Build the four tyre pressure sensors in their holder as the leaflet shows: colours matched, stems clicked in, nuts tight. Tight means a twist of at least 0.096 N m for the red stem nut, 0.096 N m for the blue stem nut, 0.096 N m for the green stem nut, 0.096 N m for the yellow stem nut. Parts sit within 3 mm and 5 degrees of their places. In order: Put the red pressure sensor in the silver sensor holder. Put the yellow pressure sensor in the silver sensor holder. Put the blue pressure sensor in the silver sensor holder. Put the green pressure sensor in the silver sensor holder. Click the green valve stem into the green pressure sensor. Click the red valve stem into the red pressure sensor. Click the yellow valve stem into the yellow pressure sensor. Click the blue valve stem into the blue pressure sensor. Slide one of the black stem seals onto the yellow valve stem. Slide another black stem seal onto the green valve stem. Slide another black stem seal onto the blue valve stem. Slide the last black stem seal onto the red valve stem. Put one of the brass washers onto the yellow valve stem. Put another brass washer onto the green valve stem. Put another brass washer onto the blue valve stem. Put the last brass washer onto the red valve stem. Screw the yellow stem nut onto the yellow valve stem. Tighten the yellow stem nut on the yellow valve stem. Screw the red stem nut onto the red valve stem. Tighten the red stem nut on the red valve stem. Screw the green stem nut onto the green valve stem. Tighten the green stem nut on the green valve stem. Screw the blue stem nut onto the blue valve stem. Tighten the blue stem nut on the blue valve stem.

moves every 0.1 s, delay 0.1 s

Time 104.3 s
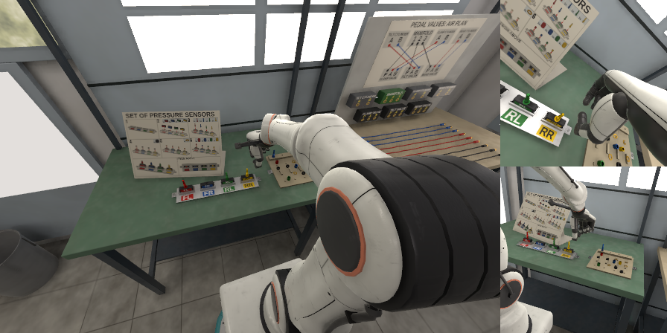C544 R510628404499600504475496597008t524545654i525588657m509561605r486557594l469556585e531527275

R535510539499500499500
R535510538499501499500
R533510536499501499500
R531509533
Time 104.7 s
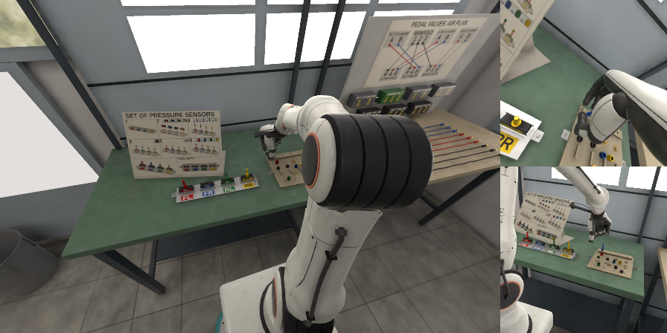C544 R525633420499600500475500597008t524545654i525588657m509561605r486557594l469556585e532529294

R525507526500500499500
R518505518
R509502509
hold
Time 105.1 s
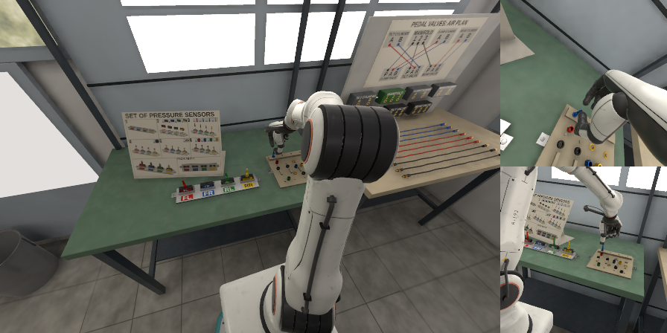C544 R533635429500600499475501597008t524545654i525588657m509561605r486557594l469556585e535532304

hold
hold
hold
hold
